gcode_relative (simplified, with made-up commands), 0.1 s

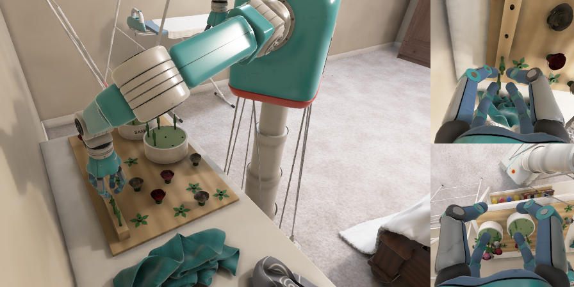R 271 -118 372, 0 -1 -100, 0 100 -1, 60, tips 0 -37 123, 36 0 123, 0 36 123, -36 0 123. L 335 503 143, 0 1 -100, 32 -95 -1, 21, tips 0 17 123, 17 0 123, 0 -17 124, -17 0 123. Base. Camera -129 948 723, 28 -77 -58, -93 -37 4

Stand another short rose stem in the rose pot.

T2 G91 G1 X-0.6 Y0.8 Z-9.4 A0.0 B0.0 C0.0 S21.6
